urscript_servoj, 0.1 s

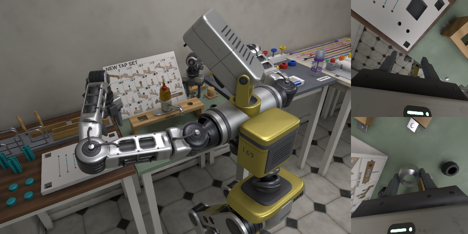R joints 103 27 -107 75 -76 82 -79, 534 -149 854, 1 0 -100, -82 -57 0, 53. L joints 124 77 -99 108 105 -110 -131, 359 380 980, 0 0 -100, 29 -96 0, 65. Torso joints 285. Base. Camera -442 565 1535, 71 -42 -56, -56 -83 -8
servoj([1.8008, 0.4649, -1.8701, 1.3077, -1.3274, 1.4393, -1.3826]) # right
rq_move(131) # right
servoj([2.1647, 1.3457, -1.7327, 1.8783, 1.8307, -1.9254, -2.2827]) # left
rq_move(105) # left
set_torso([0.285])
set_base([0.000, 0.000, 0.0000])

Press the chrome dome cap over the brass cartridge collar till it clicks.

servoj([1.8769, 0.4085, -1.8180, 1.2701, -1.2736, 1.5411, -1.3568]) # right
rq_move(156) # right
set_base([0.000, 0.000, 0.0001])
